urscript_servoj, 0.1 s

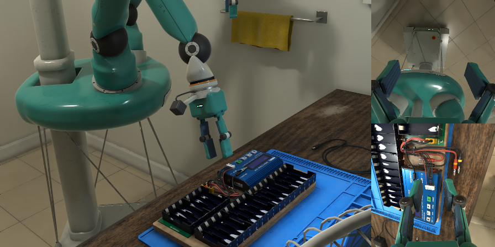R joints 52 19 111 -50 19 -59, 336 -605 91, 17 -32 -93, -72 60 -33, 34. L joints -41 37 80 -15 77 47, 434 -63 290, 0 0 -100, 0 -100 0, 96. Torso joints 511. Camera 264 -1489 559, 0 91 -41, 100 -3 -6
servoj([0.9035, 0.3245, 1.9397, -0.8657, 0.3358, -1.0375]) # right
rq_move(165) # right
servoj([-0.7240, 0.6412, 1.4013, -0.2650, 1.3422, 0.8153]) # left
rq_move(0) # left
set_torso([0.511])

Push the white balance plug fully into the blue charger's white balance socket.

servoj([0.8999, 0.3261, 1.9389, -0.8709, 0.3377, -1.0295]) # right
